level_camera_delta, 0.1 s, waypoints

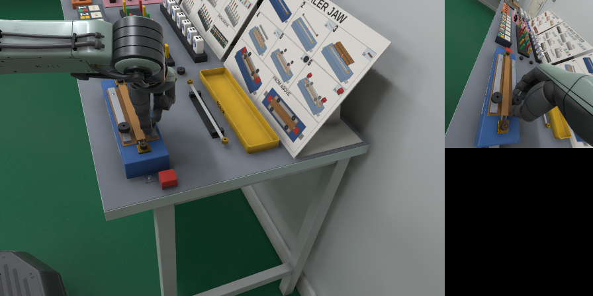R -119 485 599, -1 100 -1, 4 1 100, 26, tips 20 34 149, 31 79 150, 8 79 150, -13 48 79. Base. Camera 1361, 5 68 73, 100 -7 0

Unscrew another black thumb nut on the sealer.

R500501500501556499499t499501499i500501500m500499500 B499500500
